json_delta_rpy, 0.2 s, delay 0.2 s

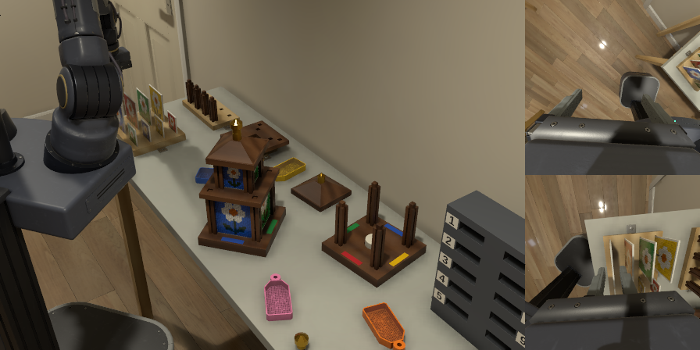R 414 -4 126, 0 0 -100, 79 -61 0, 26. L 401 384 334, 0 0 -100, 0 -100 0, 110. Base. Camera -901 -953 885, 77 30 -56, 34 -94 -4

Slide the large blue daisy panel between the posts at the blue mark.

{"right": {"position": {"x": -0.4, "y": -0.6, "z": -9.9}}}
